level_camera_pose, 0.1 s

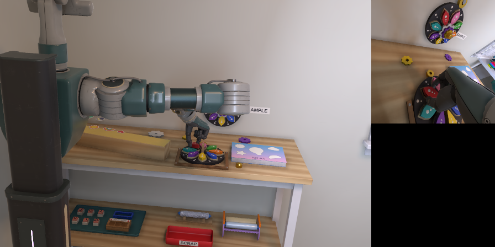R 65 601 1413, -5 100 4, 76 1 65, 12, tips 15 28 124, 15 66 125, 6 45 64, -10 42 57, -22 41 52. Base. Camera 639, 2 34 94, 100 -5 0
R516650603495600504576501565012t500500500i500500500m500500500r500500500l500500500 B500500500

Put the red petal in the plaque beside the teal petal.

R516651604495600504576501565000t501508498i502494499m500500501r499500501
